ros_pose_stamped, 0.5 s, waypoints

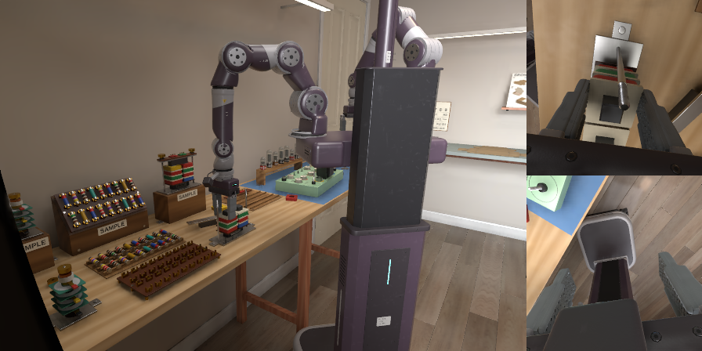R 334 -102 303, 0 0 -100, 0 -100 0, 94. L 25 477 93, 0 0 -100, 71 70 0, 53. Base. Camera -1015 508 498, 95 -15 -26, -15 -99 0
right_pose: {position: {x: 0.3339, y: -0.1016, z: 0.3033}, orientation: {x: 1.000, y: 0.000, z: 0.000, w: 0.001}}
right_gripper: {position: 0.0940}
left_pose: {position: {x: 0.0251, y: 0.4766, z: 0.0929}, orientation: {x: 0.388, y: 0.922, z: -0.001, w: 0.000}}
left_gripper: {position: 0.0528}
base: {forward: 0.0000, left: 0.0000, turn_left: 0.000}

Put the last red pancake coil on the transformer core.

right_pose: {position: {x: 0.3342, y: -0.1012, z: 0.3033}, orientation: {x: 1.000, y: 0.000, z: -0.001, w: 0.001}}
left_pose: {position: {x: 0.0256, y: 0.4773, z: 0.0968}, orientation: {x: 0.388, y: 0.922, z: -0.001, w: 0.000}}
left_gripper: {position: 0.0648}
base: {forward: -0.0001, left: 0.0001, turn_left: 0.000}
